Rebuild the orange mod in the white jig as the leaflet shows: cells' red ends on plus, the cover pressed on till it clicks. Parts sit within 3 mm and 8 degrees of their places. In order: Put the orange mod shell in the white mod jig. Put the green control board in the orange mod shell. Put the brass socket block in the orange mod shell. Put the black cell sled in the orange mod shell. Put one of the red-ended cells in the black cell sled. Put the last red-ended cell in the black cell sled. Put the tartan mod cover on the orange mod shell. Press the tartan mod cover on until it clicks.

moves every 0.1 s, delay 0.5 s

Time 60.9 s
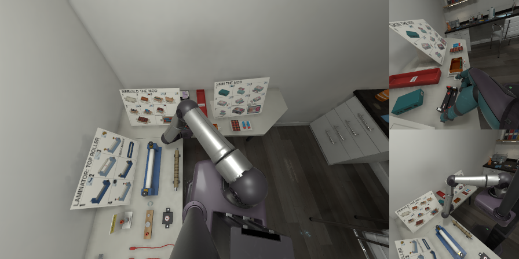C563 R493723370515564576598499481067t515491624i515602625m506544574r490540566l479539559e496614331

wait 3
R503503503
R505508507500499500500
R506512511
R506514512
R504513512
R503512510
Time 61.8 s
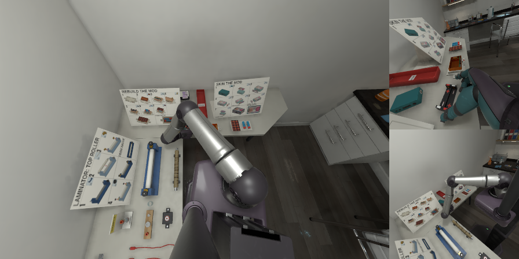C563 R492724370515564575598500481067t515491624i515602625m506544574r490540566l479539559e496615331

R502508507
R502505504
hold
hold
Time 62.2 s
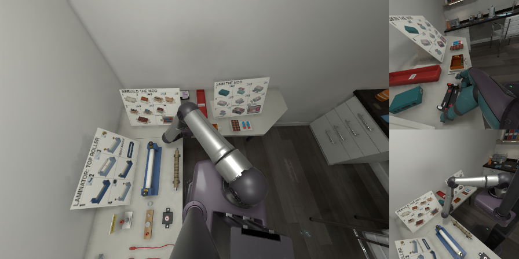C563 R494728373515564575598500481067t515491624i515602625m506544574r490540566l479539559e497619331

hold
Rt500507501i500495501
hold
Rt500506500i500495500
